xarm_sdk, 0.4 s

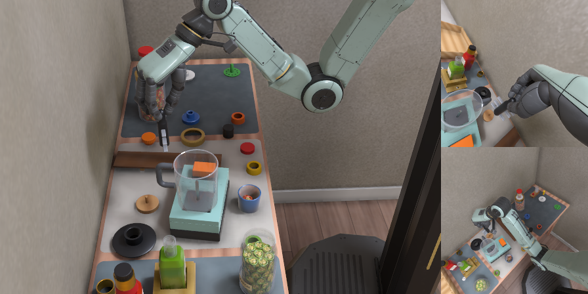R 595 186 301, 10 5 -99, 76 64 11, 9, tips 20 42 149, 30 71 150, 8 70 150, -14 50 69. Base. Camera 337 1094 967, 11 -76 -64, -99 -13 -1
arm.set_servo_cartesian([595.1, 186.3, 300.8, 173.7, 1.8, 129.7])
arm.set_gripper_position(66)
arm.move_thumb(19.6, 42.1, 148.7)
arm.move_index(30.3, 70.7, 150.0)
arm.move_middle(8.0, 69.8, 149.8)
arm.move_ring(-13.5, 50.3, 68.6)
base.move(0.0, 0.0, 0.0)

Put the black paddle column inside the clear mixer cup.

arm.set_servo_cartesian([525.0, 232.0, 310.7, 173.9, 0.3, 130.0])
arm.set_gripper_position(0)
arm.move_thumb(19.8, 52.3, 145.6)
arm.move_index(29.8, 66.8, 148.7)
arm.move_middle(7.8, 64.7, 147.7)
arm.move_ring(-13.5, 52.2, 67.7)
base.move(0.1, 0.0, 0.0)
